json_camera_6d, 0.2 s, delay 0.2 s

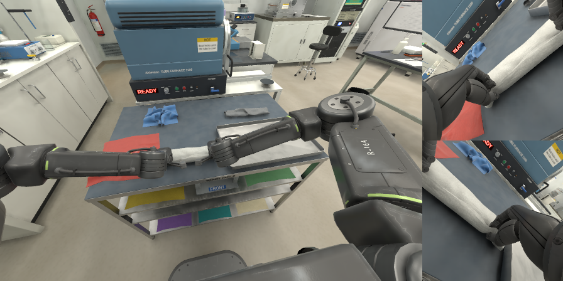R 4 69 601, -2 61 79, -19 -78 60, 0, tips 12 36 103, 17 47 105, 3 45 104, -10 43 102, -23 44 92. L -168 94 578, -2 61 79, 18 78 -60, 0, tips 13 -36 103, 18 -48 105, 3 -47 105, -11 -44 102, -23 -45 92. Base. Camera 504, 0 -69 -72
{"right": {"position": [0.004, 0.069, 0.601], "rotation": [-0.981, 0.138, -0.135, -0.192, -0.778, 0.598], "gripper": 0.000, "thumb": [0.012, 0.036, 0.103], "index": [0.017, 0.047, 0.105], "middle": [0.003, 0.045, 0.104], "ring": [-0.010, 0.043, 0.102], "little": [-0.023, 0.044, 0.092]}, "left": {"position": [-0.168, 0.094, 0.578], "rotation": [0.983, -0.129, 0.128, 0.181, 0.779, -0.601], "gripper": 0.000, "thumb": [0.013, -0.036, 0.103], "index": [0.018, -0.048, 0.105], "middle": [0.003, -0.047, 0.105], "ring": [-0.011, -0.044, 0.102], "little": [-0.023, -0.045, 0.092]}, "base": [0.000, 0.000, 0.000]}

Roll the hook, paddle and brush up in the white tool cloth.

{"right": {"position": [0.004, 0.074, 0.600], "rotation": [-0.981, 0.139, -0.135, -0.194, -0.713, 0.674], "gripper": 0.012, "thumb": [0.013, 0.025, 0.104], "index": [0.017, 0.053, 0.105], "middle": [0.003, 0.053, 0.105], "ring": [-0.010, 0.052, 0.102], "little": [-0.023, 0.054, 0.092]}, "left": {"position": [-0.167, 0.100, 0.576], "rotation": [0.984, -0.129, 0.122, 0.178, 0.712, -0.679], "gripper": 0.012, "thumb": [0.012, -0.026, 0.104], "index": [0.018, -0.053, 0.105], "middle": [0.003, -0.053, 0.105], "ring": [-0.011, -0.053, 0.102], "little": [-0.023, -0.054, 0.092]}, "base": [0.000, 0.000, 0.000]}
